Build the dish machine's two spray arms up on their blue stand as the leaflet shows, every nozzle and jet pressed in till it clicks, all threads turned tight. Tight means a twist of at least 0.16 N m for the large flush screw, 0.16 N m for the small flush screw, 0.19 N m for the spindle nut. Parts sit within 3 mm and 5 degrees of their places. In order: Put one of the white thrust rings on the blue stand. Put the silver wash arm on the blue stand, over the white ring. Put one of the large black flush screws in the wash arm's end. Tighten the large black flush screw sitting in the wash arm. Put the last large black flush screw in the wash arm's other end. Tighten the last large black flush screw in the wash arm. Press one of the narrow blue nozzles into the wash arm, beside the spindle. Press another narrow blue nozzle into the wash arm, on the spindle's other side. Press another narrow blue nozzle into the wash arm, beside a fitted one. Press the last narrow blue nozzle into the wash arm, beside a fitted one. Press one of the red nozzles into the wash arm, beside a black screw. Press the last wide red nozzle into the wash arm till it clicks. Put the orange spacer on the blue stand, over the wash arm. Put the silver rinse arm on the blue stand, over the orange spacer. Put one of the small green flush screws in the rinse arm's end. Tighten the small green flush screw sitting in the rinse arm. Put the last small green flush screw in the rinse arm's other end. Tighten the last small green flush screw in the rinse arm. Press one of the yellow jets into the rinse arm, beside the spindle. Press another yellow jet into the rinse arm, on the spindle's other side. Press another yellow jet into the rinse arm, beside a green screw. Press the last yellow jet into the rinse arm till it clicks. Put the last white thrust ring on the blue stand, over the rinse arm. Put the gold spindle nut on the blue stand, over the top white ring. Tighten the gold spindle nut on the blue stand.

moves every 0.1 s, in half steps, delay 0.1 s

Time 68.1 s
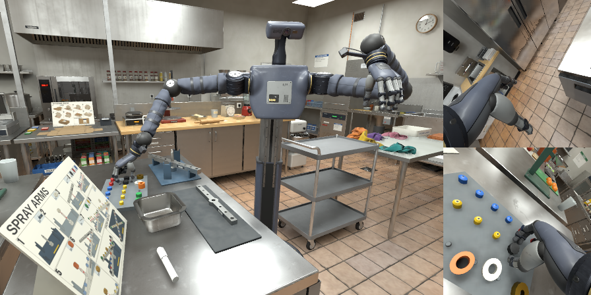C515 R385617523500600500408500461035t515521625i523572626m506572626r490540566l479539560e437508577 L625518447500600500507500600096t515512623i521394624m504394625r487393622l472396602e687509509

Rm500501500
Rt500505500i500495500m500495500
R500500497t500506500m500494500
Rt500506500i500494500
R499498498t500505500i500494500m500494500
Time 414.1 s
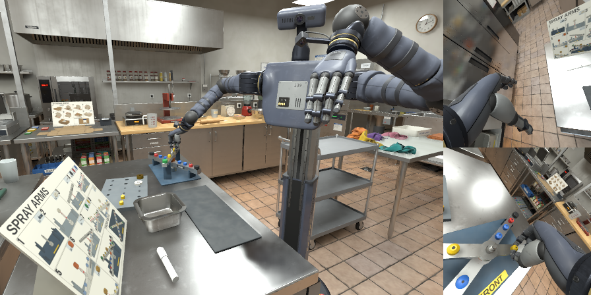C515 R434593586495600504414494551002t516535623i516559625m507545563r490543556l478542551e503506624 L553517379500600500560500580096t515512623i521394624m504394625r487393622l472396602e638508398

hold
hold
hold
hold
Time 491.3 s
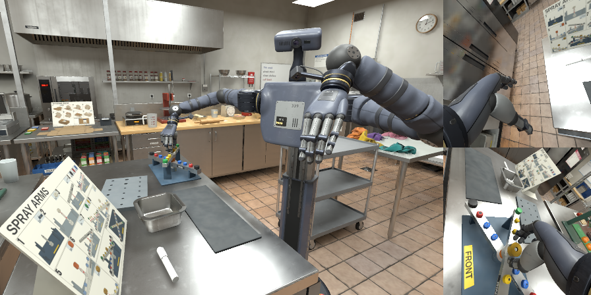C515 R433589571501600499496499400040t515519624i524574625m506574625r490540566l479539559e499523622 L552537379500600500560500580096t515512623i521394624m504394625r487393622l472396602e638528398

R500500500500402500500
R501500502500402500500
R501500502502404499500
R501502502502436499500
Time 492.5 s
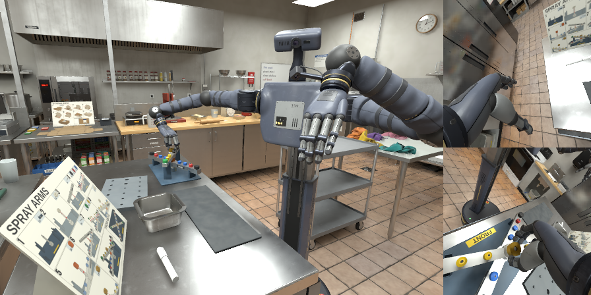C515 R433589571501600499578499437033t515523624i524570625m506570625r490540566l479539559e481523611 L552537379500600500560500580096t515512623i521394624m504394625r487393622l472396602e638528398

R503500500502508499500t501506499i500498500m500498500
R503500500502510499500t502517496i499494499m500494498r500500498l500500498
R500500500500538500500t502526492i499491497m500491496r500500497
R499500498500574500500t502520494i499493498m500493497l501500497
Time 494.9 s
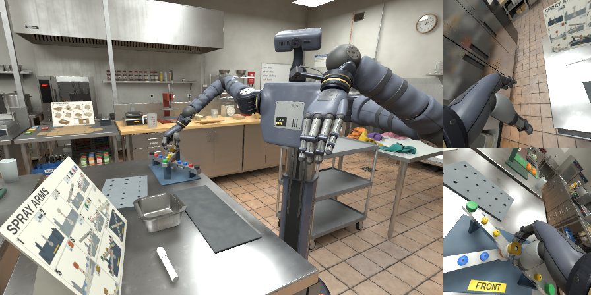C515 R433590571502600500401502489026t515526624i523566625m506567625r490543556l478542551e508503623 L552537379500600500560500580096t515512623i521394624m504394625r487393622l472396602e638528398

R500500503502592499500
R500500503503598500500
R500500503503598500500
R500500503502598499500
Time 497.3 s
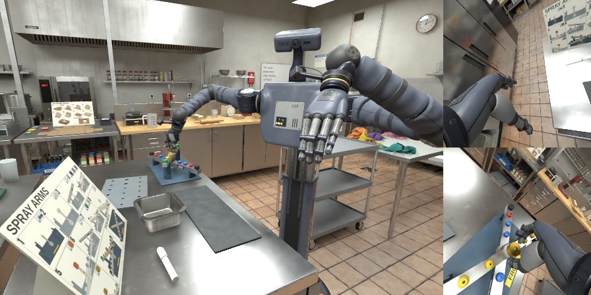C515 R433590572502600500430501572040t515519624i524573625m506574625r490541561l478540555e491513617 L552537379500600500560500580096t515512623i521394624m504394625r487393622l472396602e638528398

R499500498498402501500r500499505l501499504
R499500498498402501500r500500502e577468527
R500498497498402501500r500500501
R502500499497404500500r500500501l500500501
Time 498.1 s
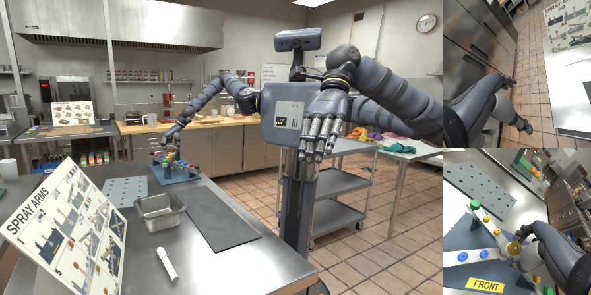C515 R433590571501600500407501463040t515519624i524574626m506574625r490540566l479539560e506494620 L552537379500600500560500580096t515512623i521394624m504394625r487393622l472396602e638528398

R501500502500478500500e477458474
R498500501500478500500e481470479
R498500501498478501500e500508503
R498500501498478501500e521542527
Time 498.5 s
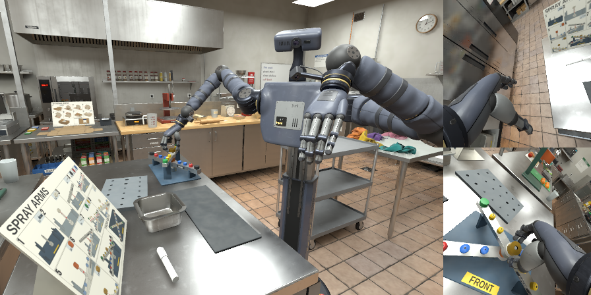C515 R433590571501600500415501448040t515519624i524574626m506574625r490540566l479539560e504489617 L552537379500600500560500580096t515512623i521394624m504394625r487393622l472396602e638528398

R501500502500470500500
R501500502500456500500
R502500499500448500500
R500500497500446500500
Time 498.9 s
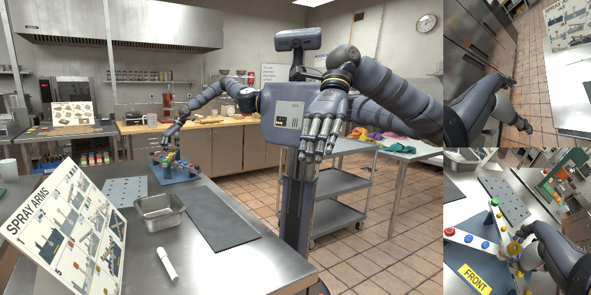C515 R433590571501600500432501427040t515519624i524574626m506574625r490540566l479539560e510507625 L552537379500600500560500580096t515512623i521394624m504394625r487393622l472396602e638528398

R500500497500432500500
R500500497500414500500
R500500500499404498500
R498500501499402498500
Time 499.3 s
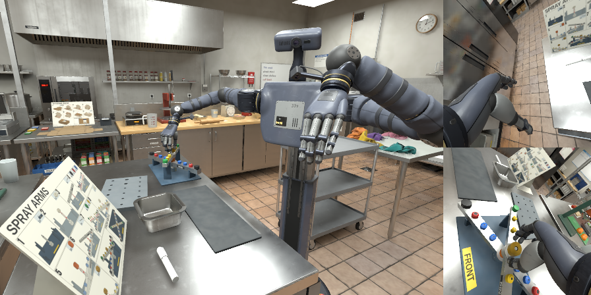C515 R433590571501600500486500401040t515519624i524574626m506574625r490540566l479539560e503521624 L552537379500600500560500580096t515512623i521394624m504394625r487393622l472396602e638528398

R500500500498402501500
R500500500500402500500
R501500502502402499500
R501500502500406500500
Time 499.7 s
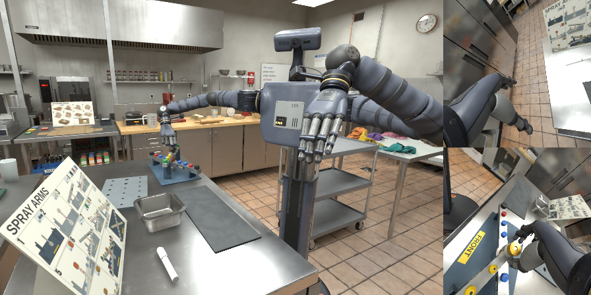C515 R433589571501600499563498423040t515519624i524574626m506574625r490540566l479539560e487523615 L552537379500600500560500580096t515512623i521394624m504394625r487393622l472396602e638528398

R501502502500436500500
R500502500503474500500
R501502502
hold
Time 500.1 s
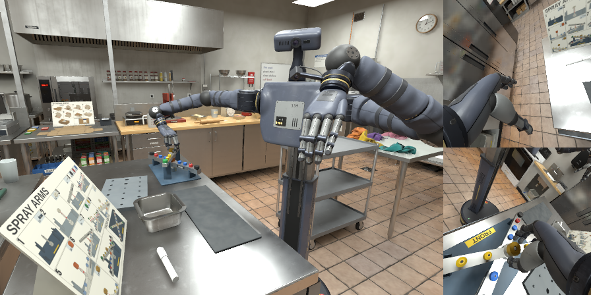C515 R433589571501600499577499437040t515519624i524574626m506574625r490540566l479539560e481523611 L552537379500600500560500580096t515512623i521394624m504394625r487393622l472396602e638528398

hold
hold
hold
hold
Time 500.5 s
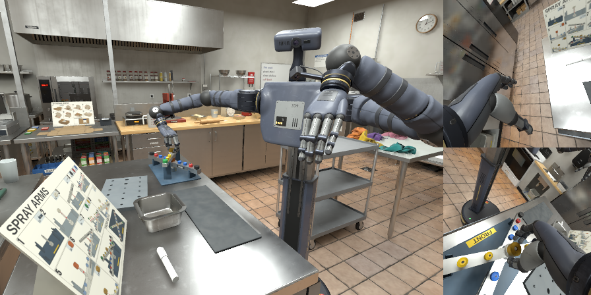C515 R433590571501600499577499437040t515519624i524574626m506574625r490540566l479539560e481523611 L552537379500600500560500580096t515512623i521394624m504394625r487393622l472396602e638528398

R500500500
hold
hold
R500500497t500502500i500497499m500498500
R499500496500502500500t500505500i500494499m500496500
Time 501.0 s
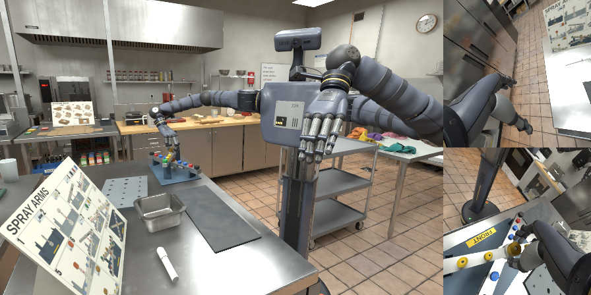C515 R433590571501600500577499437039t515519624i524574625m506574625r490540566l479539560e481523611 L552537379500600500560500580096t515512623i521394624m504394625r487393622l472396602e638528398

R500500497500504500500i500495500
R500500500500506500500t500504500i500496500m500496500
R500500500500508500500t500499500i500497500m500496500
R500500500500514500500t500508499m500498500r500500499l500500499
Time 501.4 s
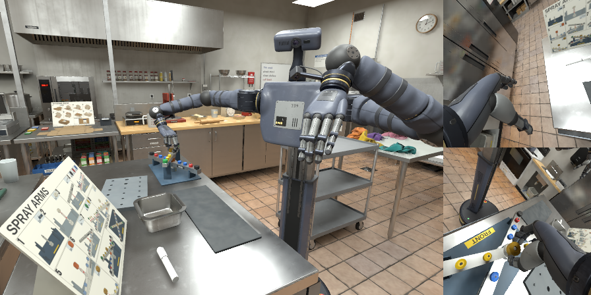C515 R433590570501600500574499433031t515522624i524568625m506569625r490540566l479539560e482523611 L552537379500600500560500580096t515512623i521394624m504394625r487393622l472396602e638528398

R502500499500546500500t501519495i499493498m500494498r500500497l501500498
R502500499502580499500t502525493i499491498m500492497l501500497
R503498500502594499500i499491497r500500497
R503498498500596500500t505525493i498488497m500491497r500500497l501501497
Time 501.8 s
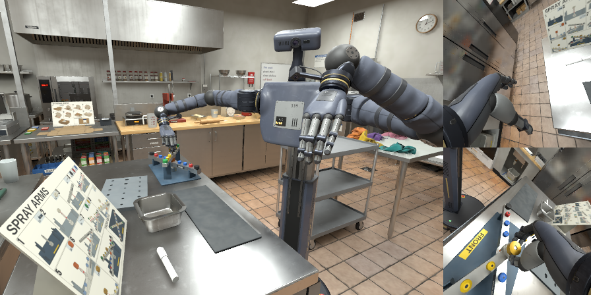C515 R433590571502600500533500406026t513525624i524567625m506566624r490540563l479539557e491522618 L552537379500600500560500580096t515512623i521394624m504394625r487393622l472396602e638528398

R503498498500598500500t505523494r500500497
R502498496501598502500t506521495i498490498m500493498r500500497l501500498
R500498497501598502500t506519495i499492498m500494498r500500497l500500498
R502498499500594500500t506516496i499494498m500496499l500500498
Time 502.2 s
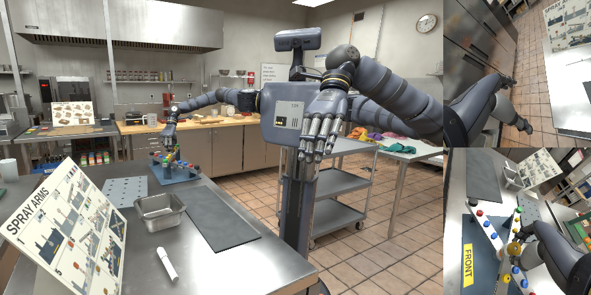C515 R433590571502600501453501412026t513525624i524566625m506566624r490540559l479539554e506516625 L552537379500600500560500580096t515512623i521394624m504394625r487393622l472396602e638528398

R502498496498572501500t505513497i499495499m500497499r500501497l500500498
R500498497500548503500t503510498i499496499m500498499l500501498
R500498497501538502500t503509498
R500500497500536500500t502508498r499501499
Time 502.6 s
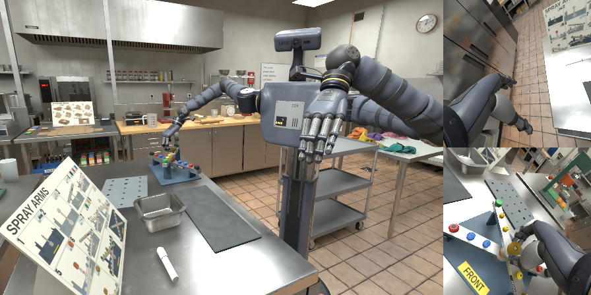C515 R433590571501600500424501435027t515525624i524567625m506567624r490541557l479540552e508501622 L552537379500600500560500580096t515512623i521394624m504394625r487393622l472396602e638528398

R499500498500534500500t502507499i499496499m500498500l500501499e469424463
R499500498500532500500t502506499i499497499r500502499l500501500e467432460
R500500497500526500500t502507499i499496499
R502500496499522498500t502508498m500498499
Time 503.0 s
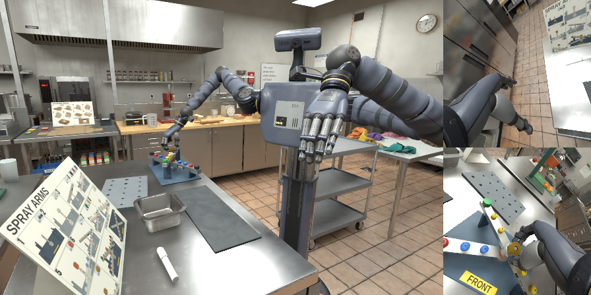C515 R433590571501600500413501451027t516524624i523566625m506567625r490543556l478541551e502487615 L552537379500600500560500580096t515512623i521394624m504394625r487393622l472396602e638528398

R500500500500522500500t501509498m500497499
R500498503500524500500t501510498m500496498e525542529
R500498503500524500500t501511498i500497500m500495499
R498500501500522500500t501508499m500495499l500500499
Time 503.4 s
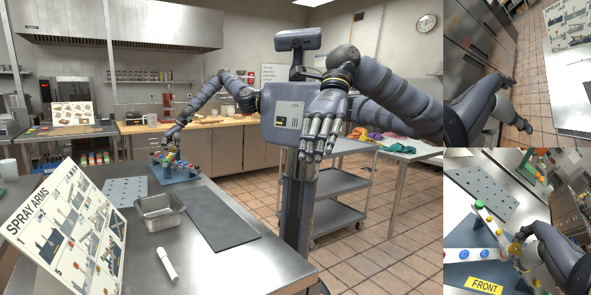C515 R433590571502600499406501466026t516526624i523566625m506567625r490543556l478541551e506495620 L552537379500600500560500580096t515512623i521394624m504394625r487393622l472396602e638528398

R498498501501522502500t500507499
R498500501500524500500t500506499i500498499m500498499
R500500500502546499500t500505499i500499499r499500501l501500501
R500500500502574499500t500505499m500499499r500499502l501500502e478542503
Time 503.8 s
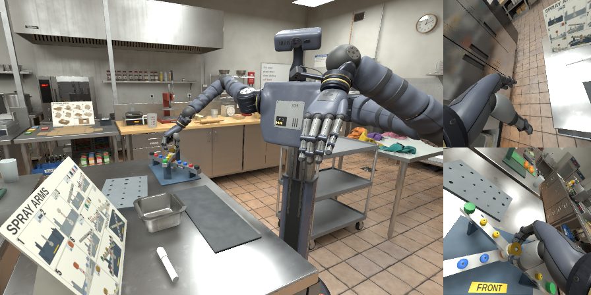C515 R433590570502600500401502490027t516525625i524566625m506568625r490543556l478541551e508502623 L552537379500600500560500580096t515512623i521394624m504394625r487393622l472396602e638528398

R498500501502592499500t500504499i500499500m500497499r500499503l501499503
R498500501502598499500
R501500502503598500500t500507499i499497500m499495499
R501500502502596499500i499497499m499495498r500500499l500500499
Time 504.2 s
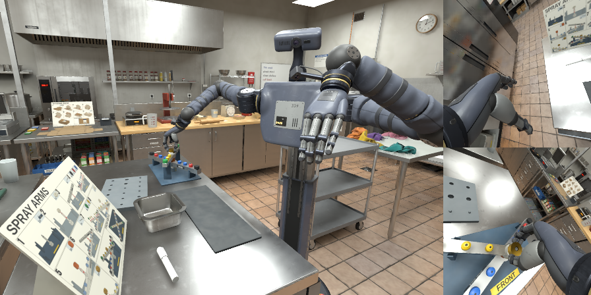C515 R433590571501600499418501557027t515525624i524566625m506568625r490542559l479540554e495510619 L552537379500600500560500580096t515512623i521394624m504394625r487393622l472396602e638528398

R501500502502596499500l500501499
R503500500503598498500t500506499m500496499
R503500500503598498500t500504499i500499500m500497499
R504500499502596499500r500500501l500500501
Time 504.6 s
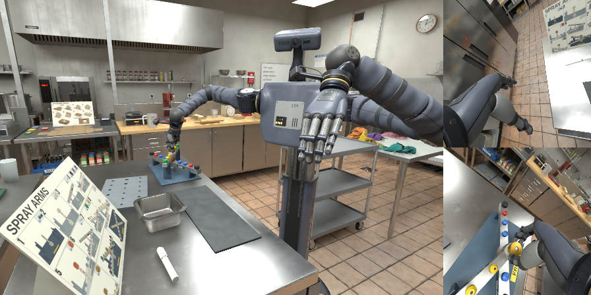C515 R433590571501600500478501597027t515525625i524566625m506568625r490542558l478541553e480517610 L552537379500600500560500580096t515512623i521394624m504394625r487393622l472396602e638528398

R504500499502566499500l500499502
R504500499500528497500r500499502
hold
Rt499505499i499497499m500495498
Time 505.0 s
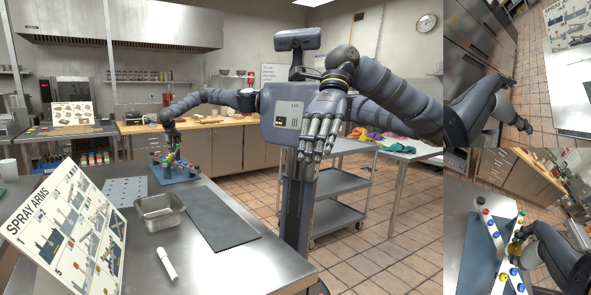C515 R433590571501600500509500600027t516525624i524567625m506568625r490541560l478540554e476518606 L552537379500600500560500580096t515512623i521394624m504394625r487393622l472396602e638528398

R502498499500500500500t499506499i499496499r500501499l501500499
hold
Rr500501498l500501499
Rl500501499
hold
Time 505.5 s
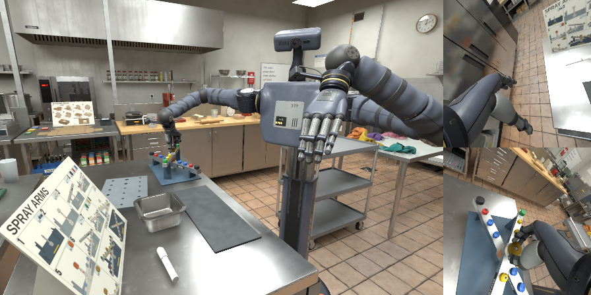C515 R433590571502600500510500600026t516526625i524566625m506568625r490542558l478541553e476518606 L552537379500600500560500580096t515512623i521394624m504394625r487393622l472396602e638528398

Rt499503499i500498499m500497499
R502500499500494500500t500501500i500499500m500499500r500500501l500499501
R502500499498492501500t500498500i500502500m500502500
R502500499498490501500t500497500i500503500m500503500
R502500499500468500500t500496500i500504500m500504500
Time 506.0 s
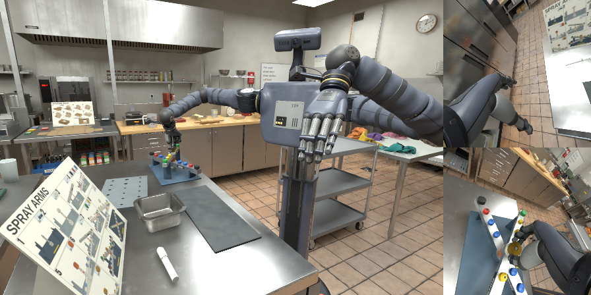C515 R433590571501600499505501600030t516524625i524568625m506570625r490542559l478540554e477518606 L552537379500600500560500580096t515512623i521394624m504394625r487393622l472396602e638528398

R500500500500430500500t500495500i500506500m500505500r500499501l501500501
R500500500498404501500m500503500r500500502l501499502
R501498502498396501500t499498500r499500503l501498503
R501498502498396501500r499501503e579466547
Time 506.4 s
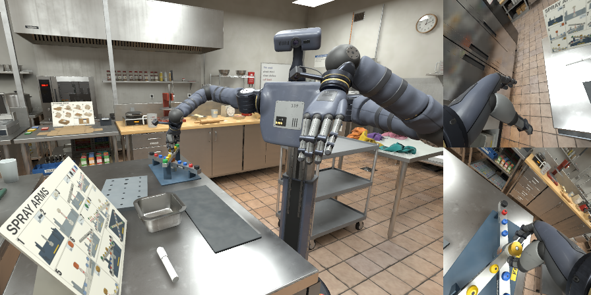C515 R433590571502600500437501577040t515519625i524574625m506574625r490542562l479539556e486512614 L552537379500600500560500580096t515512623i521394624m504394625r487393622l472396602e638528398

R500498500498396501500r500500502l500500502
R499498498498396501500r500500502l500500502
R502500499498394501500
R502500499496402501500
